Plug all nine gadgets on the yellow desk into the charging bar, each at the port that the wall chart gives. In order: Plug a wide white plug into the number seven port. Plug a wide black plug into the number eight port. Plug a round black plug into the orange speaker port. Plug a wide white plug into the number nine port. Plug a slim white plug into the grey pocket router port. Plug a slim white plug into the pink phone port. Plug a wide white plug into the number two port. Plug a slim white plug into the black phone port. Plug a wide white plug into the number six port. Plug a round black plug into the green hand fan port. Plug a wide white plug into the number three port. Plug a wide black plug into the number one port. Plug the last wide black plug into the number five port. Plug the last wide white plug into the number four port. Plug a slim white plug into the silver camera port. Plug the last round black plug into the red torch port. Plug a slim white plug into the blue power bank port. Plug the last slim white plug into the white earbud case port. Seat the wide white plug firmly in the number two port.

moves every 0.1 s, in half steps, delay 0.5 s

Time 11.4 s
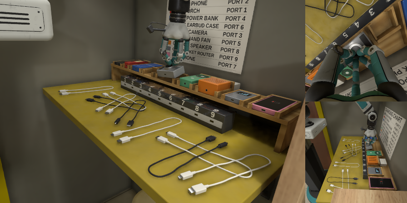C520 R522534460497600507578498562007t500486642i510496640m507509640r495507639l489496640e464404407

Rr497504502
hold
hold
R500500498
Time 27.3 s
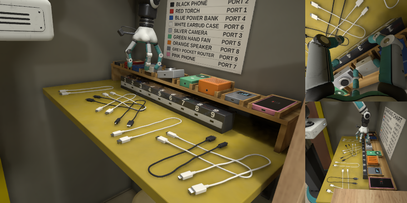C520 R491540471493600494577509563104t500441646i557481646m536548646r464548647l444482646e453404418

Rr523497497
hold
hold
hold
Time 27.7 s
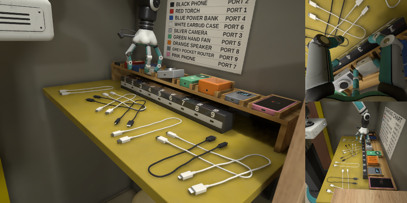C520 R491542471493600494577509563104t500441646i557481646m536548646r464548647l444482646e453405419

Rm476495497
R500498496
Rr524497496
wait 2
Rt500496500i502499500m477498498r522500497l497499500
Rt500493500i506498500m480502499r520503498l493498500
Rt500490500i509497500m482506500r517507499l490497500
Rt500489500i511497500m485510500r514511500l489496500
R502498498t500490500i509497500m487513500r511514500l491497500
Rt500494500i506498500m489513500r510514500
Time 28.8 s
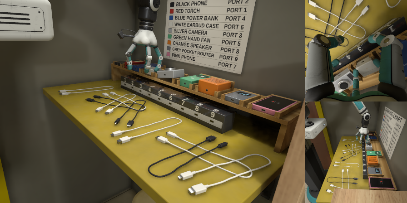C520 R491542471493600494577509563104t500440646i557481646m536548646r464548646l443482646e453405418

Rm490513499r508513499
Rm492513499r508512498
Rm493513498r508511498
Rm494513498r507509498
